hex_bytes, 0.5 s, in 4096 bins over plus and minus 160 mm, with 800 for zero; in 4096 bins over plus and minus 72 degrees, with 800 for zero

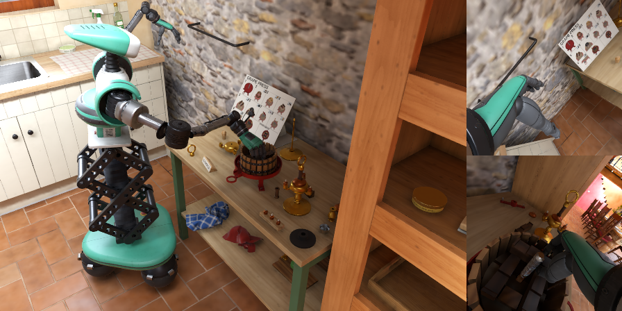R 119 1014 1538, 26 97 -3, 66 -20 -73, 14, tips 15 26 124, 15 64 126, 7 45 63, -10 43 56, -22 42 51. L -373 697 2250, 0 100 0, -95 0 -31, 96, tips 15 12 123, 21 -106 124, 4 -106 125, -13 -107 122, -28 -104 102. Base. Camera 1889, 0 55 84, 100 1 0

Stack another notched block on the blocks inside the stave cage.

800800800800800800CBD8007D68027FE83F8048007FF8168037FC80F800800800800800800800800800000800800800800800800800800800800800800800800800800800800
